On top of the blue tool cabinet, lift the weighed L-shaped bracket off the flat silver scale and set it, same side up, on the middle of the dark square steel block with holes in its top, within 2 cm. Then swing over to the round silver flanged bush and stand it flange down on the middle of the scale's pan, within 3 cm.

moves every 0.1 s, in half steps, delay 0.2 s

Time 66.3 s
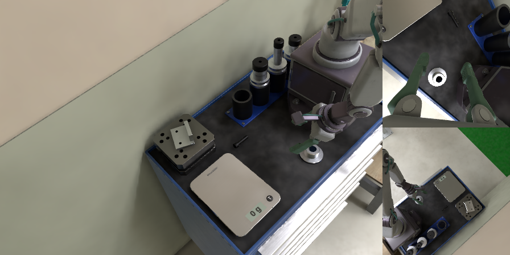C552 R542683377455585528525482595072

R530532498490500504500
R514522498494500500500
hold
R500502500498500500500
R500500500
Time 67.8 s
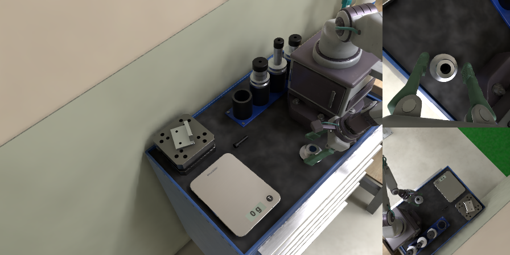C552 R554703376448584514526500597072

R500500500498500500460
R500500500500500500460
R500500500500500500460
R500500500500500500460
R500500500500500500490
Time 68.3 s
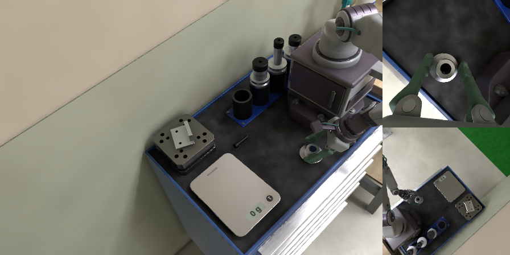C552 R554703376448584514525500597045

R500500500500500500490
R500500500500500500490
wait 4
R496484494500498500500
R490468486500496500500
R466458468500488500500
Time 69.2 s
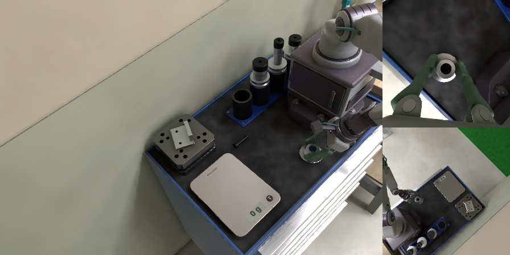C552 R554703376448584514526500597038

R442454452500480500500
R420460454500474500500
R404472461498470500500
R398484465498466502500
R396490467498464502500
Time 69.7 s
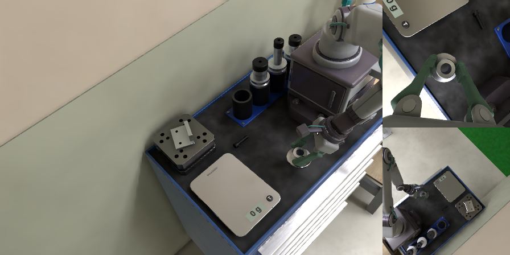C552 R539692366447585505509499600038

R396496465500466502500
R398500461500468500490
R398506461498468500490
R402508465498468502490
R414510474500472502490
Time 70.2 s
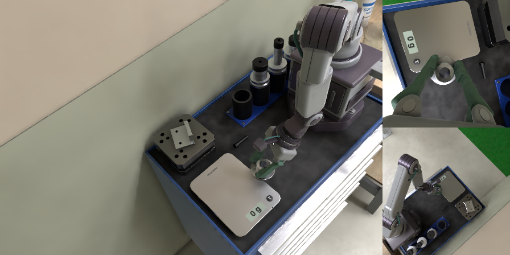C552 R511691357448585489478500597033

R432510478500478500500
R454510486498486500500
R474510492498492500500
R490506496500496500500
hold
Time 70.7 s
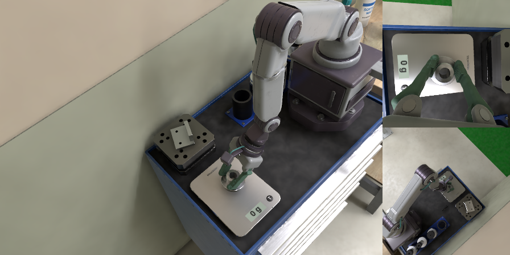C552 R492693351451584478458500591033

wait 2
R500500500
R498508498500500500504
R492520496
R492522494
R494516494
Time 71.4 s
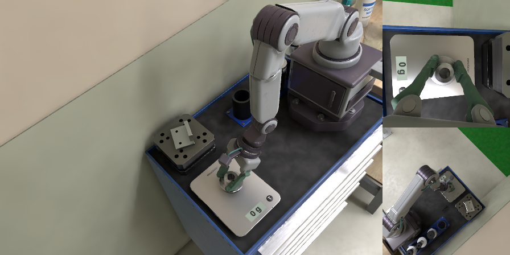C552 R491695351451584477457500590033

R496510498
hold
R500502500500500500533
hold
hold
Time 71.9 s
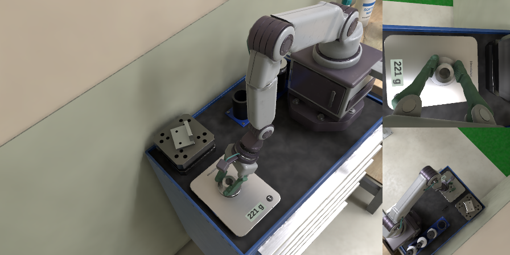C552 R489698350451584477457500590033

hold
hold
hold
hold
hold
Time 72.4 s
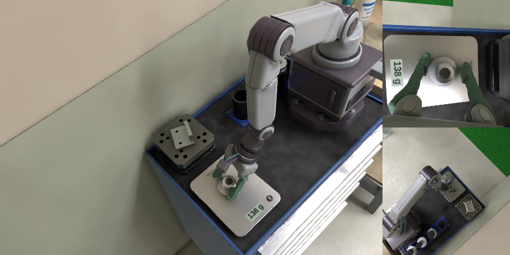C552 R489699350451584477457500590066

R500484500
R500462500500500500534
R504440502
R506424504
R512418504
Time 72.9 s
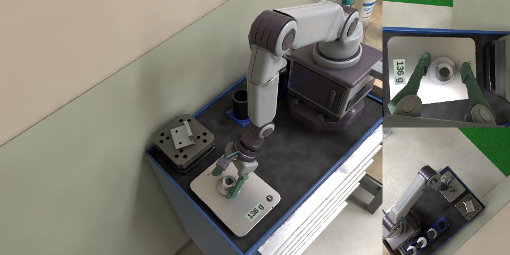C552 R489695350451584477457500590070

R514420506
R514436506
R510456504
R506478502
hold
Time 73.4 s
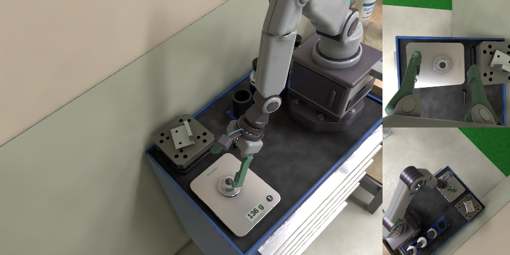C552 R492674351451584477457500590100

R500500500
hold
hold
hold
hold
